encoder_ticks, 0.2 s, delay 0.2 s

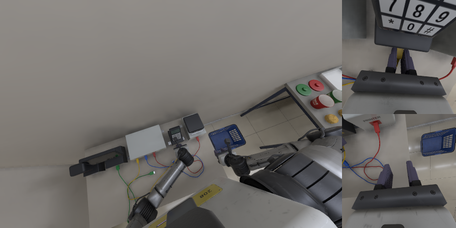R joints -26 68 -63 131 -29 -64 103, 96 -315 161, 42 -7 -91, -16 -99 0, 36. L joints 1 -2 -70 80 -24 -70 67, 250 -117 57, 45 -7 -89, -16 -99 0, 14. Torso joints 652. Camera 210 -26 926, 32 -17 -93, -47 -88 0
1755,2817,1329,3539,1719,1322,3216,36,2064,2029,1256,2959,1775,1254,2805,14,652

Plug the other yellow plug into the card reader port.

1755,2816,1329,3539,1719,1322,3216,36,2064,2028,1256,2957,1774,1253,2806,35,652
